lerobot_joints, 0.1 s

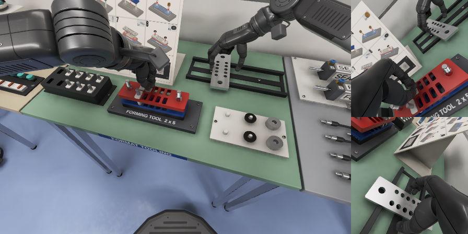R joints 107 37 -96 65 124 -66 -51, 627 -174 42, 0 0 -100, 28 96 0, 72, tips 15 3 124, 24 90 125, 6 90 125, -10 40 66, -22 39 60. L joints 112 40 -87 121 67 -75 64, 488 69 90, 7 -1 -100, -93 36 -7, 0, tips 15 -38 124, 23 -49 125, 7 -57 125, -10 -41 61, -21 -40 55. Torso joints 175. Camera 161 -1 395, 58 0 -82, 0 -100 0
{"right_j1.pos": 107.4, "right_j2.pos": 36.6, "right_j3.pos": -95.5, "right_j4.pos": 64.7, "right_j5.pos": 123.9, "right_j6.pos": -66.3, "right_j7.pos": -51.3, "right_grip.pos": 75, "right_thumb_x.pos": 15.0, "right_thumb_y.pos": 3.1, "right_thumb_z.pos": 124.4, "right_index_x.pos": 23.9, "right_index_y.pos": 90.1, "right_index_z.pos": 125.4, "right_middle_x.pos": 6.5, "right_middle_y.pos": 89.9, "right_middle_z.pos": 125.4, "right_ring_x.pos": -10.1, "right_ring_y.pos": 40.3, "right_ring_z.pos": 65.8, "right_little_x.pos": -21.6, "right_little_y.pos": 38.7, "right_little_z.pos": 59.6, "left_j1.pos": 112.3, "left_j2.pos": 40.0, "left_j3.pos": -87.3, "left_j4.pos": 121.1, "left_j5.pos": 66.9, "left_j6.pos": -75.3, "left_j7.pos": 64.1, "left_grip.pos": 0, "left_thumb_x.pos": 14.8, "left_thumb_y.pos": -38.1, "left_thumb_z.pos": 124.1, "left_index_x.pos": 23.2, "left_index_y.pos": -49.0, "left_index_z.pos": 125.2, "left_middle_x.pos": 6.5, "left_middle_y.pos": -57.1, "left_middle_z.pos": 125.1, "left_ring_x.pos": -9.5, "left_ring_y.pos": -41.3, "left_ring_z.pos": 60.8, "left_little_x.pos": -21.3, "left_little_y.pos": -40.1, "left_little_z.pos": 54.9, "t1.pos": 175.1}

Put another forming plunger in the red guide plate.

{"right_j1.pos": 107.4, "right_j2.pos": 36.6, "right_j3.pos": -95.5, "right_j4.pos": 64.7, "right_j5.pos": 123.9, "right_j6.pos": -66.3, "right_j7.pos": -51.3, "right_grip.pos": 75, "right_thumb_x.pos": 14.9, "right_thumb_y.pos": 2.8, "right_thumb_z.pos": 124.5, "right_index_x.pos": 23.8, "right_index_y.pos": 89.9, "right_index_z.pos": 125.4, "right_middle_x.pos": 6.5, "right_middle_y.pos": 90.0, "right_middle_z.pos": 125.4, "right_ring_x.pos": -10.1, "right_ring_y.pos": 40.4, "right_ring_z.pos": 65.9, "right_little_x.pos": -21.3, "right_little_y.pos": 38.7, "right_little_z.pos": 59.5, "left_j1.pos": 112.4, "left_j2.pos": 40.0, "left_j3.pos": -87.2, "left_j4.pos": 121.1, "left_j5.pos": 67.1, "left_j6.pos": -75.4, "left_j7.pos": 64.0, "left_grip.pos": 0, "left_thumb_x.pos": 15.2, "left_thumb_y.pos": -37.5, "left_thumb_z.pos": 124.2, "left_index_x.pos": 23.2, "left_index_y.pos": -50.0, "left_index_z.pos": 125.2, "left_middle_x.pos": 6.5, "left_middle_y.pos": -57.3, "left_middle_z.pos": 125.2, "left_ring_x.pos": -10.0, "left_ring_y.pos": -41.0, "left_ring_z.pos": 61.0, "left_little_x.pos": -21.0, "left_little_y.pos": -40.1, "left_little_z.pos": 54.8, "t1.pos": 175.0}
